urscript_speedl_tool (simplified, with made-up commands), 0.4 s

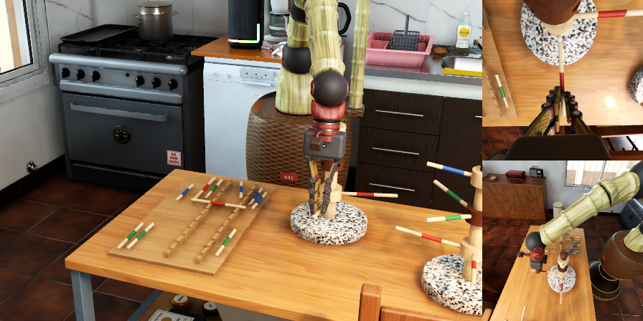R 187 659 1325, -5 99 -13, 95 0 -33, 8. Base. Camera 795, 0 38 92, 100 0 0

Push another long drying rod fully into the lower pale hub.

speedl(in_tool([0.003, -0.001, 0.004, 0.00, 0.00, 0.00]), a=5)
rq_move(255)
set_base([0.000, 0.000, 0.000])
